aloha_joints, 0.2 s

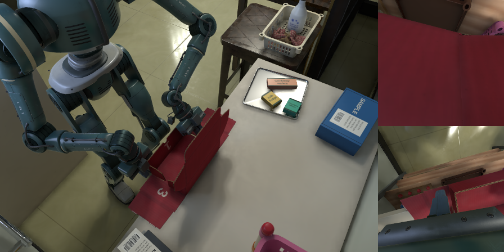R joints 9 17 -26 104 22 -95 23, 397 -147 768, 12 12 -99, -13 99 10, 0. L joints 41 30 -94 96 -7 -72 102, 459 116 738, 73 9 -68, -12 99 0, 2. Torso joints 433. Base. Camera 866 -389 1734, -41 41 -81, 75 66 -4
[0.724, 0.515, -1.645, 1.672, -0.128, -1.252, 1.773, 0.02, 0.158, 0.297, -0.456, 1.823, 0.391, -1.664, 0.405, 0.00, 0.433, 0.000, 0.000, 0.000]

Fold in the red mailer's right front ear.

[0.718, 0.510, -1.651, 1.635, -0.115, -1.214, 1.774, 0.00, 0.101, 0.298, -0.501, 1.959, 0.323, -1.739, 0.477, 0.00, 0.432, 0.000, 0.000, 0.000]
